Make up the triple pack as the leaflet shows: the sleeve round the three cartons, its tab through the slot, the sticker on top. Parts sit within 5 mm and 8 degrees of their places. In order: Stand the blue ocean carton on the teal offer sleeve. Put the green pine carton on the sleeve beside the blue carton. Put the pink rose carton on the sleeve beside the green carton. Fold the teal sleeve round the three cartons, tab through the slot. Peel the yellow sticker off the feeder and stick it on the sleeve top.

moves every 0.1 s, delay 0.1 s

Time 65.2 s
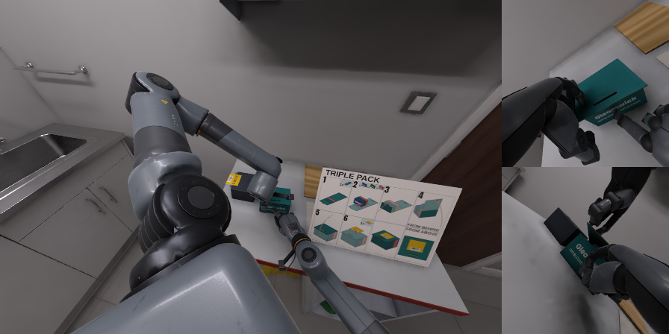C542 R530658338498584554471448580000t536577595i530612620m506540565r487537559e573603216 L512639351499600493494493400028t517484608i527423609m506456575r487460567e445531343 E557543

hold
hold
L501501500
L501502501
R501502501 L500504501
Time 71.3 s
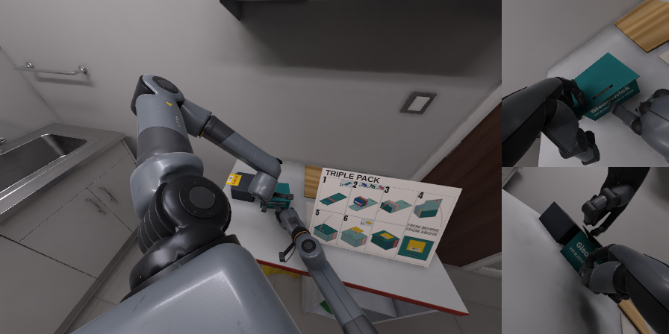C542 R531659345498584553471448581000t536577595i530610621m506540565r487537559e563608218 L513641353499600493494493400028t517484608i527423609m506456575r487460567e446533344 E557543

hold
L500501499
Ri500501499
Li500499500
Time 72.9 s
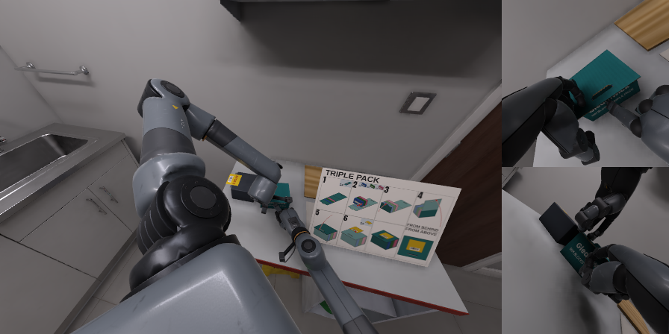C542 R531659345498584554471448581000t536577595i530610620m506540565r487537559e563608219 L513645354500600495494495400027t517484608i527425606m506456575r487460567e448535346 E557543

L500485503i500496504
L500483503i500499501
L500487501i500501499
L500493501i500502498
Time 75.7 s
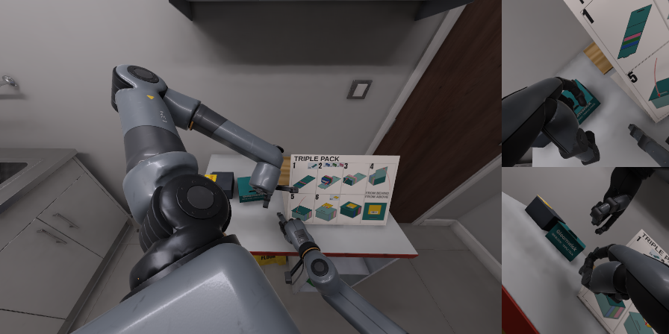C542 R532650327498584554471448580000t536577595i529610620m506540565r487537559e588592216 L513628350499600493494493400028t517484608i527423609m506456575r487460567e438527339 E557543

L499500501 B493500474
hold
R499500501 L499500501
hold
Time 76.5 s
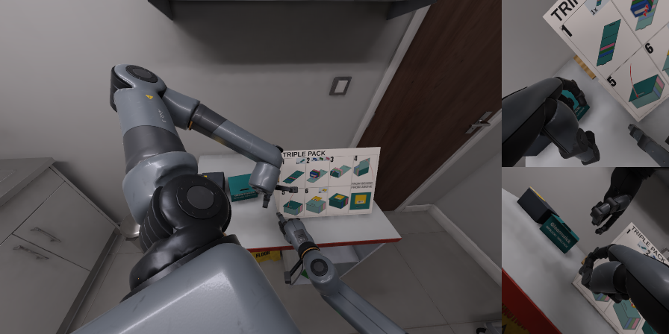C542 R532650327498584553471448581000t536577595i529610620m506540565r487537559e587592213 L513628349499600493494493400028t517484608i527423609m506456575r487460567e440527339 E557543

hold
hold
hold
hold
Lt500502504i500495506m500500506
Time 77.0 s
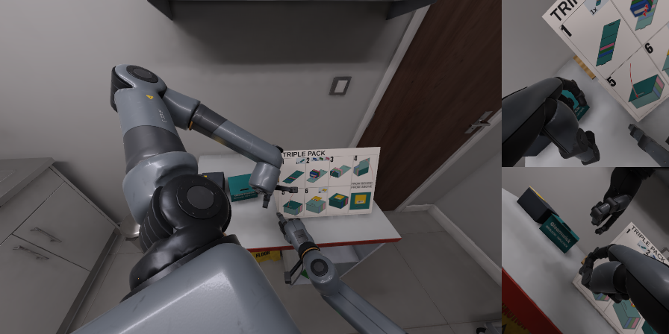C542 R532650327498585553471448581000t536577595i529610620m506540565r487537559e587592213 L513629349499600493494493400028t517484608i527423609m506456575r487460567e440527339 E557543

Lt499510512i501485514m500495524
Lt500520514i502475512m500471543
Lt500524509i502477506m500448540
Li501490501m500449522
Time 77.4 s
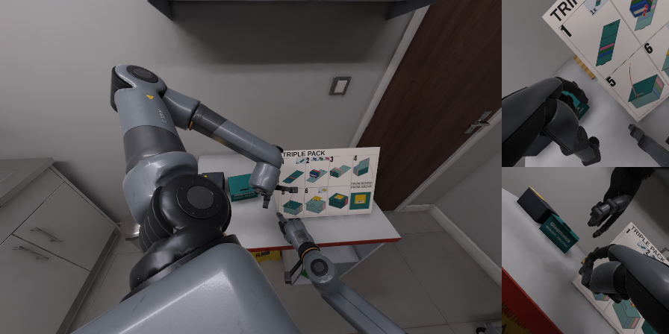C542 R532650327498584553471448581000t536577595i529610620m506540565r487537559e587592213 L513628349499600493494493400050t517495620i528406623m506450602r487460567e440527339 E557543

Li500499501
Lt500503499i500501501m500485500
Li500499500m500491500
Lt500502500
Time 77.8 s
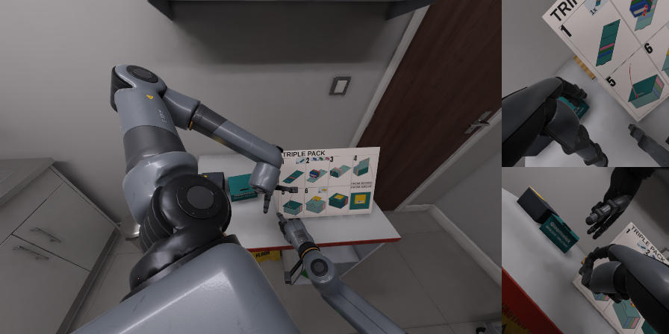C542 R532650327498584553471448581000t536577595i529610620m506540565r487537559e587592213 L513628349499600493494493400096t517512622i529395624m506397625r487460567e440527339 E557543

hold
L497499503500501500500t500489502i499505501m500506500
L492497509501503499500i499511501m500512500
L485494518503506499500t500486502i499511501m500511500
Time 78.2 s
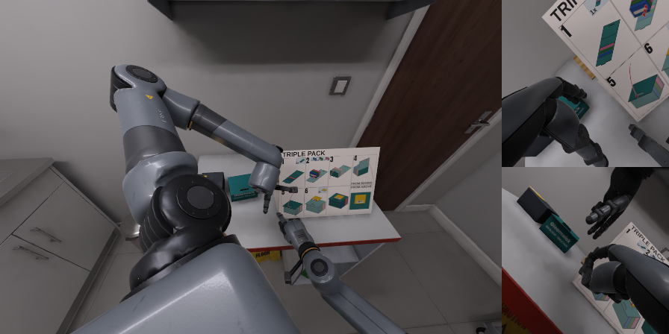C542 R532650327498584553471448581000t536577595i529610620m506540565r487537559e587592213 L513628350499600493494493400096t517511622i529396624m506395625r487460567e440526339 E557543

L476490529505511498500t500492500i499511500m500511500
L469487537506514497500i499511500m500512500
L466486541506515497500i499509500m500511500
L465488541506515498500t500497499i500504500m500505500
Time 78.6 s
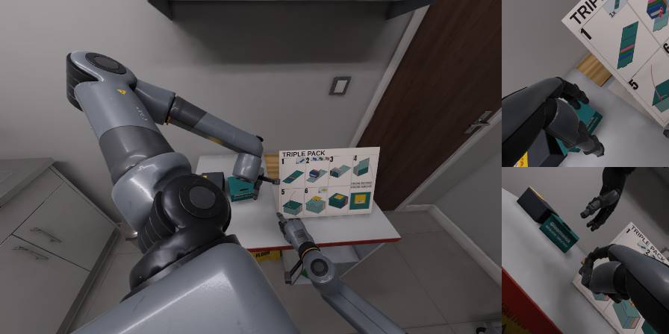C542 R532650327498584553471448581000t536577595i529610620m506540565r487537559e587592213 L503625362501600499479500402069t517496625i527412625m506410625r487460567e430519328 E557543

L464493538505515500500t500499500e490486478
L462499535505516503500t500486500i499507499m500507498r500500498
L458504532505517505500t500497500i500501500m500501500r500501500
L458507527504516506500t500498499r500500501
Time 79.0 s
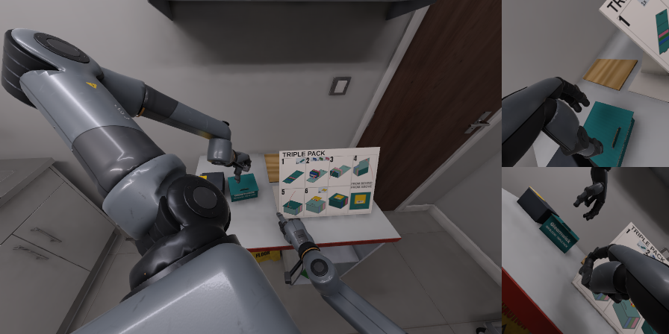C542 R532650327498584553471448581000t536577595i529610620m506540565r487537559e587592213 L488622379501600507457507410059t517493624i527418625m506417624r487460566e426512319 E557543

L463507523503514506500t500501499r500500501
L469507519503512506500m500499500
L470508516503513504500t500499500
L467508514502515502500
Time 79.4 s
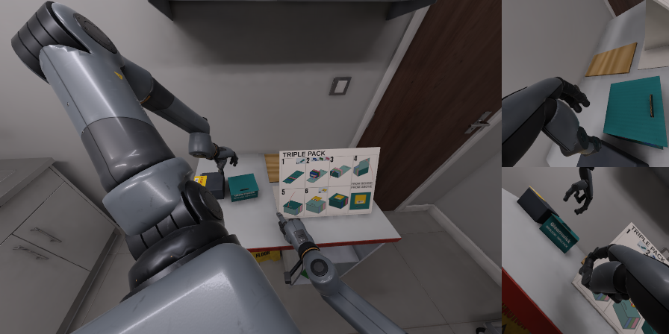C542 R532650327498584553471448581000t536577595i529610620m506540565r487537559e587592213 L471625390494599512438506422056t517490623i527417625m506417625r487460567e435507323 E557543

L465508509501516499500
L468507502501517495500
R499500500 L471505498500517492500
L473505496499517491500
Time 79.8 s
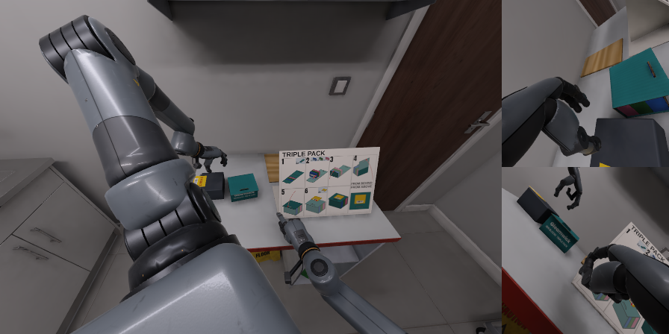C542 R532650327498584553471448581000t536577595i529610620m506540565r487537559e587592213 L458628394499599516421509439056t517489623i527417625m506417625r487460567e437510327 E557543

L474506495499517491500
R501500500 L476506496500517491500
L475505496500517491500
L475505496499517491500
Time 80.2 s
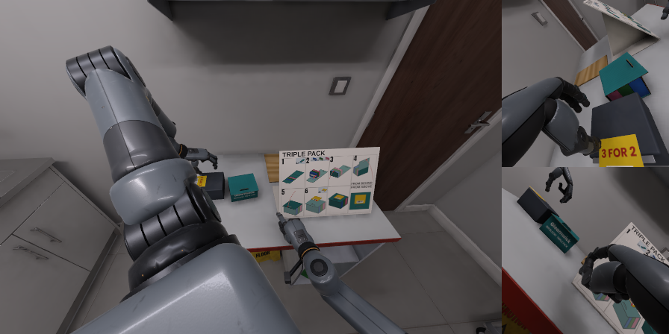C542 R532650327498584553471448581000t536577595i529610620m506540565r487537559e587592213 L446631392518597513409522464056t517489623i527417625m506417625r487460567e435523334 E557543

L475505497499517491500
L476505497499517491500
L479505497500515492500
L485504498500511495500
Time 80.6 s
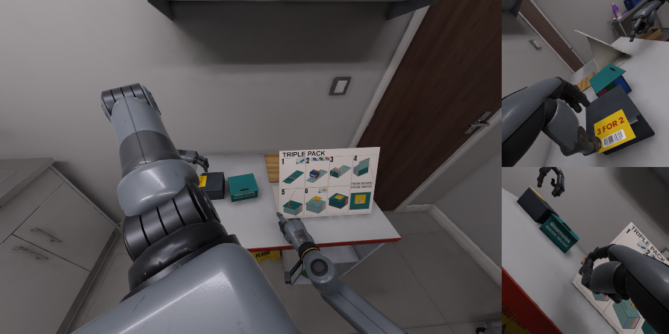C542 R532650327498584553471448581000t536577595i529610620m506540565r487537559e587592213 L436632391532595506407532485056t517489623i527417625m506417625r487460567e434537339 E557543

L491502498500506497500
hold
hold
hold
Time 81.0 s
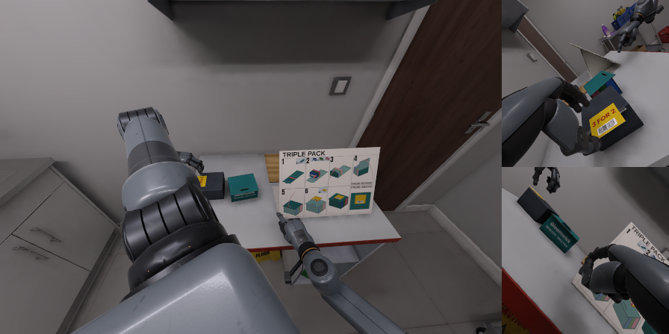C542 R532650327498585553471448581000t536577595i529610620m506540565r487537559e587592213 L432634390538593502407538495056t517489623i527417625m506417625r487460567e434547340 E557543

hold
L501504501t500495500i500504500m500505500
L501508501
L501512501t500495500i500505500m500505500
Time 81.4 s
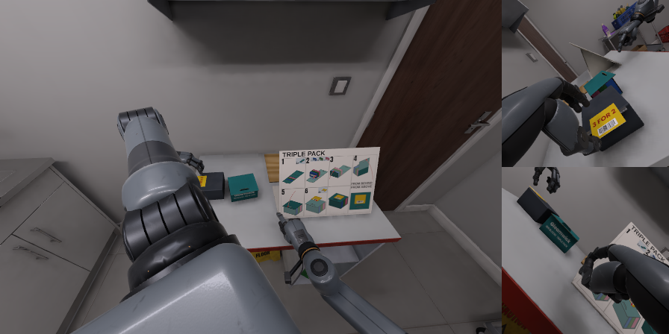C542 R532650327498584553471448581000t536577595i529610620m506540565r487537559e587592213 L432634391537593502407538495054t517488623i527418625m506418625r487460567e434548340 E557543

L501515502t500496500i500505500m500505500
L502516502t500496500i499506500m500505500
L503514502i499506500m500505500
L504509501500499500500t500497500i499506500m500505500
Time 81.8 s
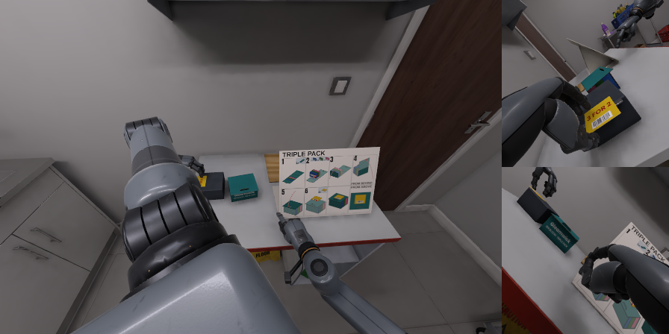C542 R532650327498584553471448581000t536577595i529610620m506540565r487537559e587592213 L433640391538593502408538495041t517482623i526425625m506425625r487460567e435555340 E557543

L504504500t500497500i499506500m500505500
L504500500500500501500t500496500i499506500m500505500
L504500500500500502500t500496500i499506500m500505500
L503499500500500504500t500496500i499507499m500505500
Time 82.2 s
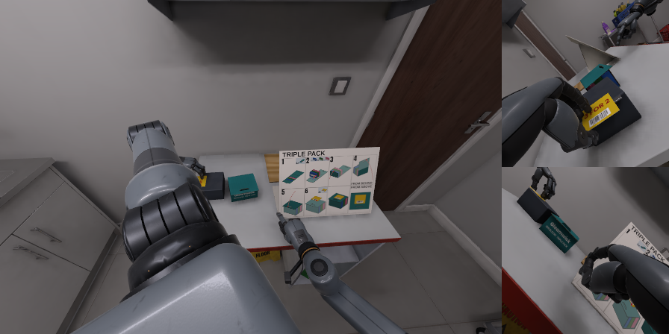C542 R532650327498584554471448581000t536577595i529610620m506540565r487537559e587592213 L435642392537593502407537494031t517479623i525432625m506431624r487460567e435556340 E557543

L501499500499500505500t500496500i499507499m500505500
L500499500499500506500t500496500i499507499m500505500
L500499500499500507500t500496500m500505500
L500499500500500508500t500496500i499505500m500506500
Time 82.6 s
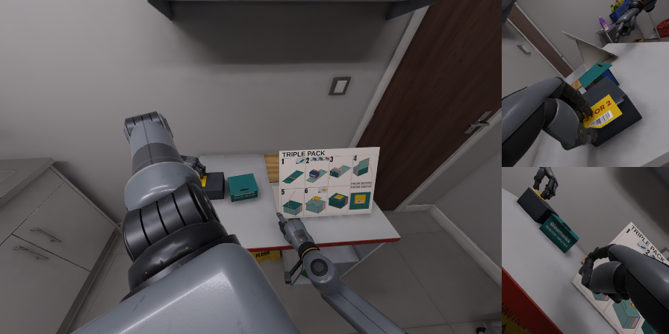C542 R532650327498584553471448581000t536577595i529610620m506540565r487537559e587592213 L435641392531595502405532494021t517474624i525438625m506436625r487460567e435550341 E557543

L499499500500500510500t500496500i500505500m500501500
L499499500499500510500t500495500i500505500
L499499500499500510500t500495500i499507500
L500499500499500509500t500495500
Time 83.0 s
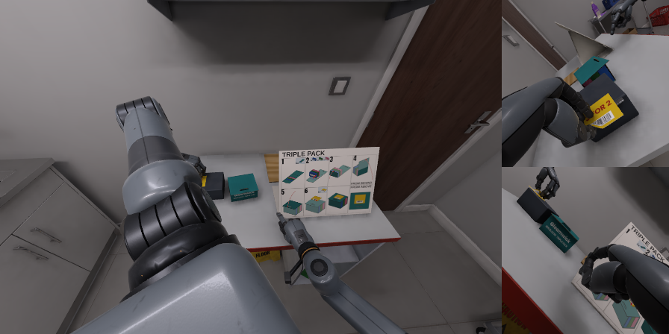C542 R532650327498584554471448581000t536577595i529610620m506540565r487537559e587592213 L435640392517599501402517494012t517468624i524442626m506438625r487460567e436539340 E557543

L500500500499500509500t500495500
L500499500499500507500t500495500
L500499500500500506500t499495500
L501499501t500495500
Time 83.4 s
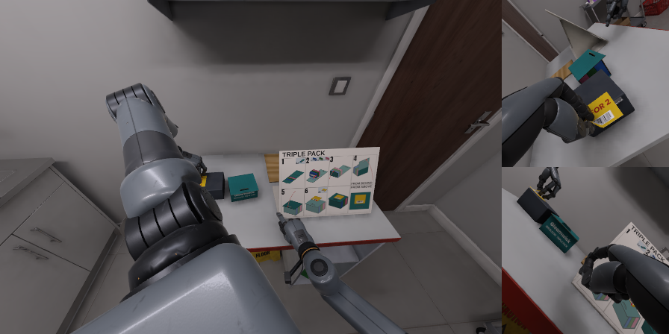C542 R532650327498584553471448581000t536577595i529610620m506540565r487537559e587592213 L435640392507600500400507494004t517463624i524447626m506438625r487460567e436535339 E557543

Lt500499500i500504499m500502500
Lt501494497i499507497m500504498r500500499
L500498500t501489495i499510496m500507497r500500497
L500496500t502485494i499511496m500507497
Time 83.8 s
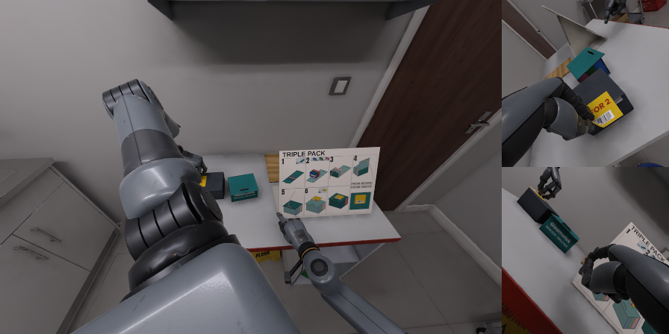C542 R532650327498584553471448581000t536577595i529610620m506540565r487537559e587592213 L435640392504600500400504494001t517462624i524448625m506440625r487460567e436533339 E557543

L500494500m500504498r500500497
L500492501t501487495r500500497
L501489501i499513495r500500497
L502485501m500501500r500500497
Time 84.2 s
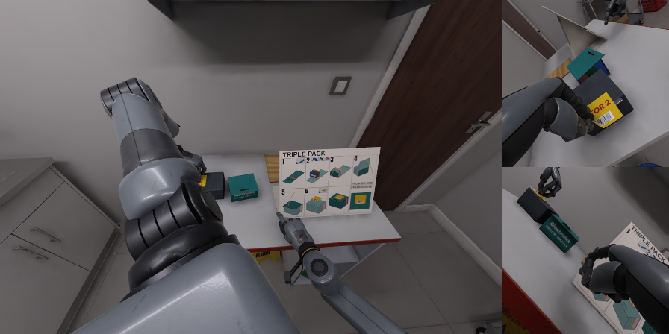C542 R532650327498585553471448581000t536577595i529610620m506540565r487537559e587592213 L435639391504600500400504494000t518460623i524448625m506446622r487460563e436532338 E557543

L503481501500501498500r500500497
L505472501500500497500
L507468501501500496500i499512496r500499498
L506469501501500497500
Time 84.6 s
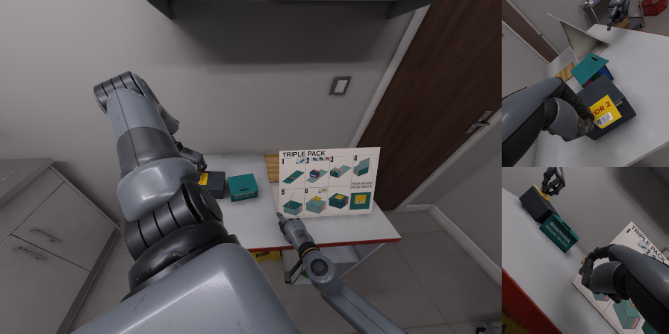C542 R532650327498585553471448581000t536577595i529610620m506540565r487537559e587592212 L437633391506600500400506494000t517460623i524448625m506445622r487460559e435528336 E557543

R499499498 L506477499500500497500
L504490500i499509497m500504498r500499499
L503502501
L502504501
